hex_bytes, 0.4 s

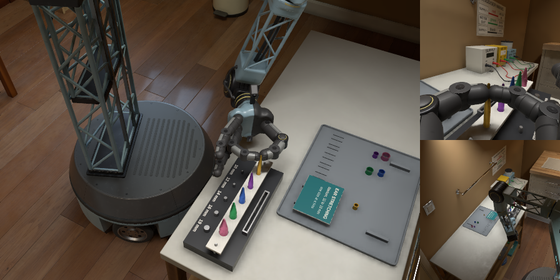R 111 769 624, 10 -7 -99, -100 0 -10, 0, tips 0 -13 158, 30 94 176, 0 8 160, -30 99 175. Base. Camera 881, 0 75 66, 100 0 0

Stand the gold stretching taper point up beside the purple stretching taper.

7838027F4800800800FFF800800800800800800800800800800800800800800800
